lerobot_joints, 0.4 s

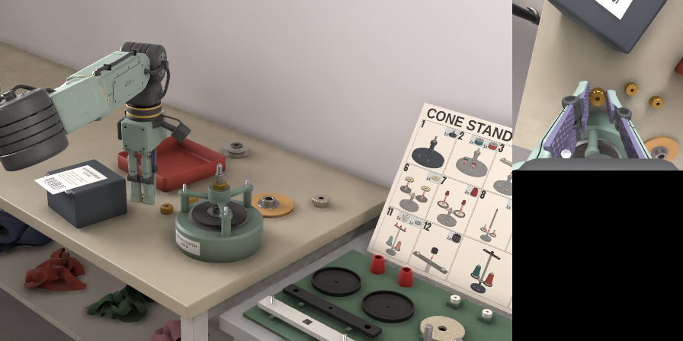R joints 110 108 -75 137 113 -87 -86, 473 -182 876, -1 0 -100, 91 42 0, 23. Torso joints 591. Base. Camera -433 -1293 1571, 67 62 -42, 69 -73 2
{"j1.pos": 109.6, "j2.pos": 108.3, "j3.pos": -75.1, "j4.pos": 137.3, "j5.pos": 113.3, "j6.pos": -86.5, "j7.pos": -85.7, "grip.pos": 19, "t1.pos": 591.5, "forward.pos": 0.0, "left.pos": 0.0, "turn_left.pos": 0.0}

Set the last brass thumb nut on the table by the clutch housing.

{"j1.pos": 108.8, "j2.pos": 106.1, "j3.pos": -83.3, "j4.pos": 140.2, "j5.pos": 105.3, "j6.pos": -81.6, "j7.pos": -80.0, "grip.pos": 12, "t1.pos": 591.6, "forward.pos": -0.1, "left.pos": 0.0, "turn_left.pos": 0.0}
